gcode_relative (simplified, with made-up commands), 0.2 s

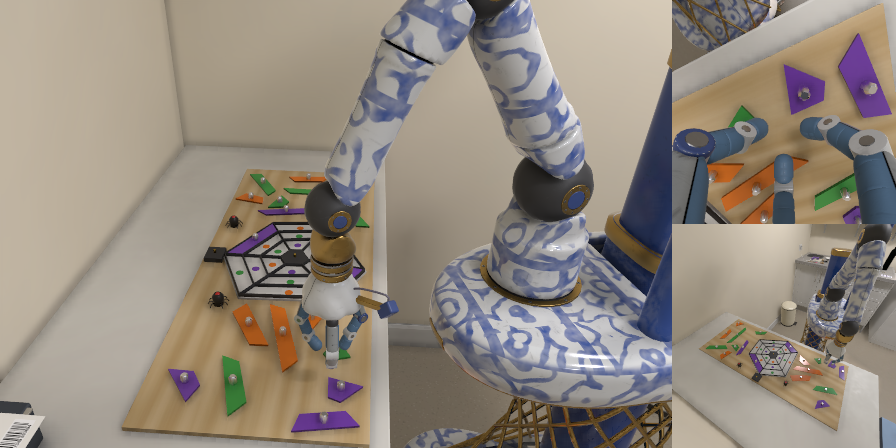R 398 32 70, -1 -1 -100, 93 36 -1, 33, tips 0 -24 146, 21 12 147, -21 12 147. Base. Camera 521 655 675, -17 -84 -51, -98 19 2

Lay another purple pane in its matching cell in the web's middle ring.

G91 G1 X14.9 Y49.0 Z-3.5 A0.0 B0.0 C0.0 S32.7
